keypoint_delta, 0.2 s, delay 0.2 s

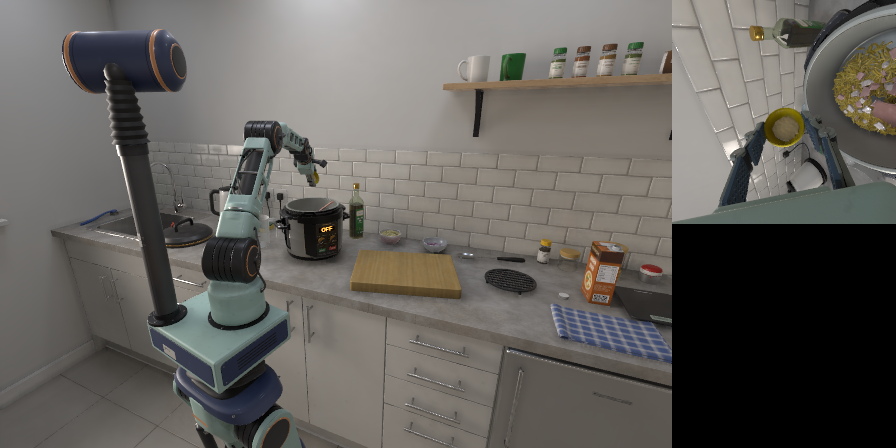R -111 299 1544, 12 58 80, -4 81 -58, 61. Base. Camera 653, -1 33 95, 100 2 0

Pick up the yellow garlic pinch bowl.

R510520484529476498479471533 B500500500
